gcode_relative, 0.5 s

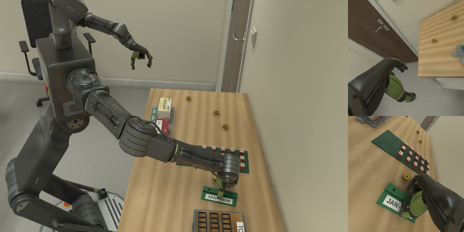R 401 -568 7, -5 -6 -100, 66 74 -7, 22, tips 16 21 106, 17 73 107, 6 44 73, -10 40 65, -21 39 59. L 433 259 146, 0 0 -100, -100 0 0, 73, tips 15 -3 124, 24 -90 125, 6 -90 125, -10 -40 66, -21 -39 59. Base. Camera -155 -1224 880, 40 74 -55, 89 -45 3

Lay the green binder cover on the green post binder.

T1 G91 G1 X-0.4 Y0.9 Z-11.8 A0.0 B0.0 C0.0 S18.6
T1 M100 (thumb) 0.8 3.5 -0.1
T1 M100 (index) -0.9 -2.6 1.4
T1 M100 (middle) 0.7 0.0 0.6
T1 M100 (ring) 0.0 0.0 1.7
T1 M100 (little) -0.3 -0.5 0.5
T2 G91 G1 X-0.2 Y0.3 Z0.0
